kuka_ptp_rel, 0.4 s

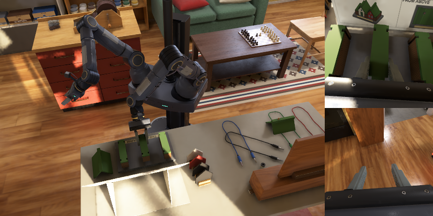R joints 30 28 43 107 86 -80 115, 506 -376 209, 33 -69 -64, -90 -43 0, 56. L joints -27 50 5 107 94 -60 134, 509 91 70, 53 42 -73, 62 -79 -1, 36. Torso joints 484. Base. Camera 1200 584 1148, -63 -33 -70, -43 90 -4

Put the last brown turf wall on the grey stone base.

L: PTP_REL {A1 0.06, A2 1.45, A3 -0.41, A4 -0.08, A5 -1.08, A6 0.44, A7 1.56}
L: GRIP(25.8)
